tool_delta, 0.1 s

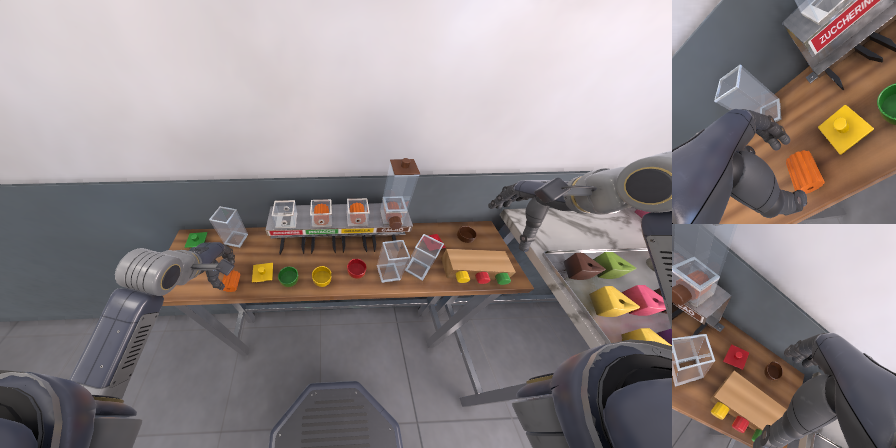R 370 375 326, 0 100 0, -4 0 100, 96, tips 15 -12 123, 21 106 124, 4 106 125, -13 107 122, -28 104 102. L -296 550 306, 0 100 0, 3 0 -100, 59, tips 15 -10 125, 23 -83 126, 7 -84 125, -10 -40 66, -21 -39 59. Base. Camera 1419, 0 76 65, 100 0 0

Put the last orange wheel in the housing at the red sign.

R500500500500500500500 L499500512500500500499t500500500i500500500m500500500r500500500l500500500 B500500500
